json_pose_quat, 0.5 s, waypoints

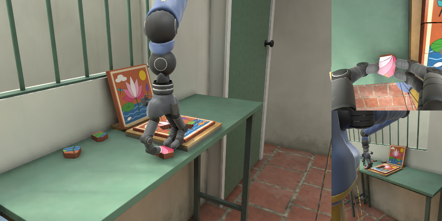R 697 -113 820, 1 1 -100, -75 -67 -1, 35, tips 0 -29 159, 15 28 160, -15 29 160. Base. Camera 753 712 1189, -7 -96 -28, -100 8 -2
{"arm": {"position": [0.697, -0.113, 0.820], "rotation": [0.006, -0.913, 0.408, -0.002], "gripper": 0.035, "thumb": [0.000, -0.029, 0.159], "index": [0.015, 0.028, 0.160], "middle": [-0.015, 0.029, 0.160]}, "base": [0.000, 0.000, 0.000]}

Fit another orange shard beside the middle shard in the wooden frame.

{"arm": {"position": [0.694, -0.138, 0.850], "rotation": [0.002, -0.860, 0.511, -0.002], "gripper": 0.021, "thumb": [0.000, -0.022, 0.156], "index": [0.015, 0.023, 0.158], "middle": [-0.015, 0.022, 0.158]}}
